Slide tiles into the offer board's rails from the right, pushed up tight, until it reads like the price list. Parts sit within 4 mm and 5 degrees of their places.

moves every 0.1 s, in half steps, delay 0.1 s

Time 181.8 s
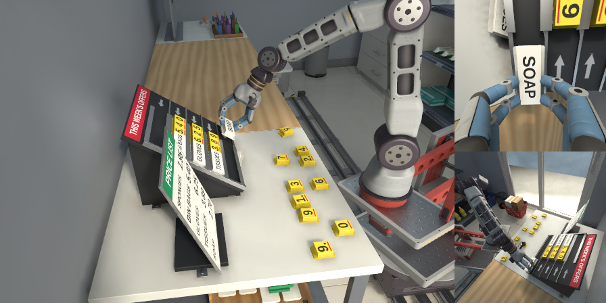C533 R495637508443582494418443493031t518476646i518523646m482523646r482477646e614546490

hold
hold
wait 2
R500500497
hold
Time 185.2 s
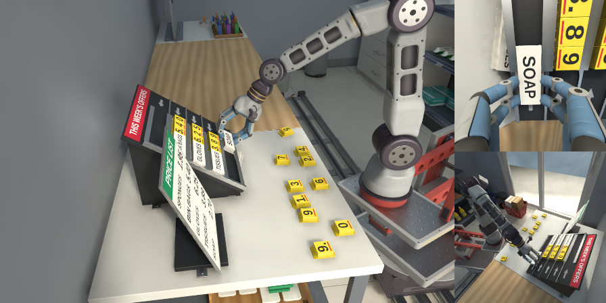C533 R494640492444582493418443492031t518476646i518523646m482523646r482477646e614546487

R501498496i500501500m500501500r500499500
R503498497
R501498498t500499500i500501500m500501500r500500499
R503498500i500501500m500501500r500499500
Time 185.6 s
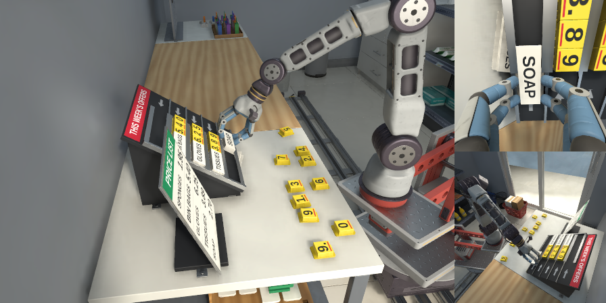C533 R495640492444582493418443492035t518475646i518525647m482525646r482475647e614546487

R510490501t500495500i500505500m500505500r500495500
R523480498501502498500t500492500i500509500m500508500r500491500
R545476491507502492500t500489500i500511500m500511500r500489500
R574478482514504483500t500490500i500511500m500511500r500489500
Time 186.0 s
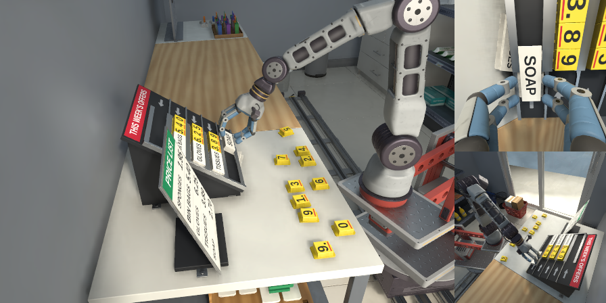C533 R497638492444583494418444492044t518470646i518529647m482529646r482471647e617546487

R593486475523506477500
R600498470526506473500
R600508468529508470500
R601512466532510467500
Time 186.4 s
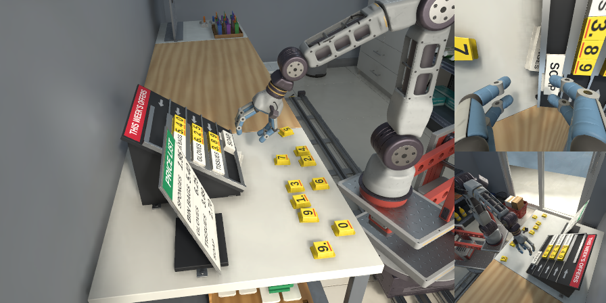C533 R512635488454589505412455488063t518460646i518539647m482539646r482461647e631545485

R600512465533510465500
R600512465532508467500
R600516468530508468500
R600520468528508471500
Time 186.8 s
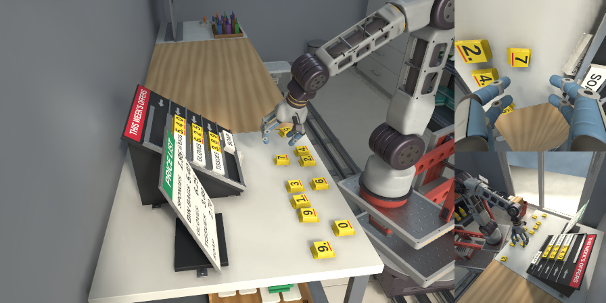C533 R536637481478592531403481487064t518460646i518540647m482540646r482460647e635545487

R583526472523506477500
R557528481513504485500
R532524488506502490500
hold
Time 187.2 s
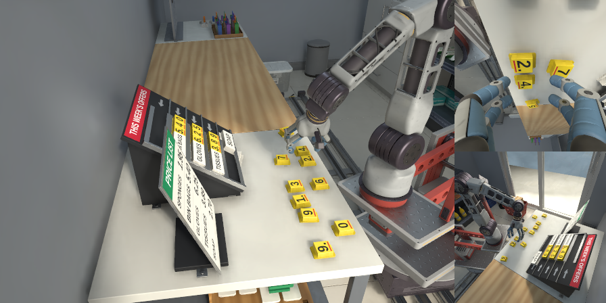C533 R554642476493588547401498489064t518460646i518540647m482540646r482460647e633545487

R504504498
hold
hold
R500516500t500504500i500497500m500496500r500503500
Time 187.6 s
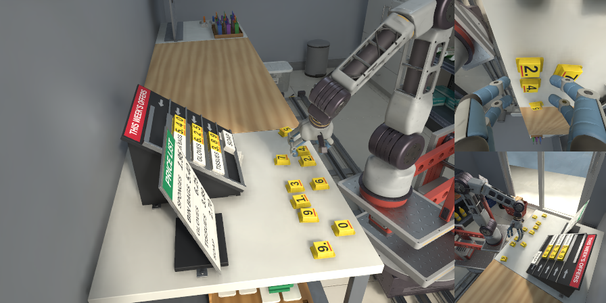C533 R556643476495588548401500490064t518460646i518540647m482540646r482460647e632545487

R500530503500502500500t500507500i500493500m500493500r500507500
R500530503t500510500i500490500m500490500r500510500
R500518500t500511500i500488500m500489500r500512500
R500510500t500511500i500488500m500488500r500512500
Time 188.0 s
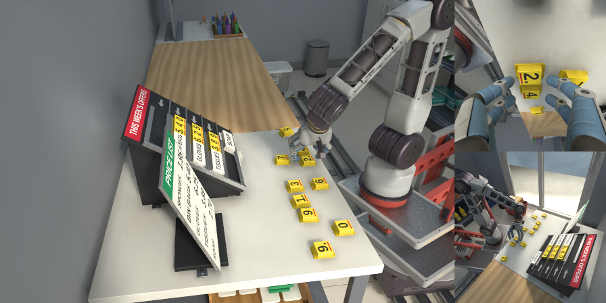C533 R556648476496588548400500491049t518468647i518533647m482533646r482467647e630545485

R500504500t500511500i500488500m500488500r500512500
Rt500502499i500497499m500498499r500503499
Rt500505498i500491497m500494498r500506498
Rt500509497i500485495m500490497r500511496
